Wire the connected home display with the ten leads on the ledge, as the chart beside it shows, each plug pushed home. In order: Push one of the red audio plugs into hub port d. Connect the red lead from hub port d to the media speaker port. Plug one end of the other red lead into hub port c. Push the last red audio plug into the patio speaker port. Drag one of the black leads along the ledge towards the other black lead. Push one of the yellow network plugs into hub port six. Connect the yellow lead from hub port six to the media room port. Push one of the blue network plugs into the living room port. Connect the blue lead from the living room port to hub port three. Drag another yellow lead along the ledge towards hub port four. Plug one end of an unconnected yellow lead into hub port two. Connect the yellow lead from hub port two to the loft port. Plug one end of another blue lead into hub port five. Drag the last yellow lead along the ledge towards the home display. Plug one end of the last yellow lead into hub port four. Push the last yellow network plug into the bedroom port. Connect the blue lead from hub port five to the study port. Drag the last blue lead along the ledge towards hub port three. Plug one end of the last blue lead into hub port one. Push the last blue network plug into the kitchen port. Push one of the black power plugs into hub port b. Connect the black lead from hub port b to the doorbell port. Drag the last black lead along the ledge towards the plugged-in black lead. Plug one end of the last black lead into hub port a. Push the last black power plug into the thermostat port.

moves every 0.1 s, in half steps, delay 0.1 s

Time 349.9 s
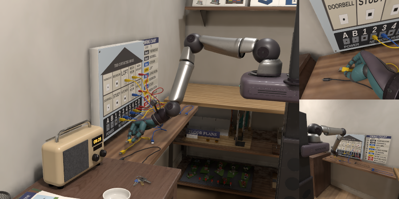C514 R480637628449572453433500574003t515533625i518557626m506545562r490542556l478542551e555528675

R500438530500546500500t503526490i501474488
R501442534500548500500t507528488i498472485
R501446540500548500500t510531486i504469483
R500450543500548500500
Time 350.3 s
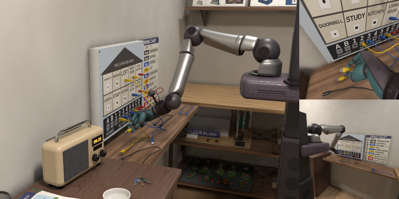C514 R480626634438572468454501589002t512535624i517557626m506545562r490543556l478542551e554520671

R502454547500546500500i506469484
R504458553500546500500
R505462560500548500500
R505464568500548500500t503529488i505472487
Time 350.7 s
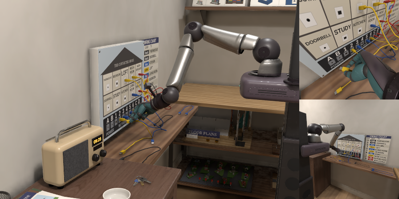C514 R480619643432572485480501598002t517534625i516557626m506545562r490543556l478542551e554516670

R507468580500548500500t503532485i506470484
R509474594501548499500i506469484e512496519
R515486610501544499500t501524491i504475489
R519500620501540499500t500516495i502484494r499500499
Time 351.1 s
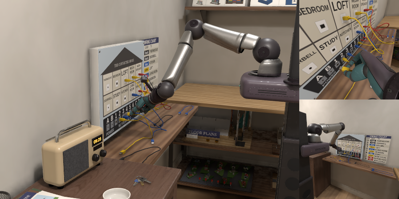C514 R480614657431572505508501600002t517534625i516558626m506545562r490543556l478542551e556515673

R527522623503536500500t500515495
R530540618503530500500
R527554602503524500500
R519560585503518500500
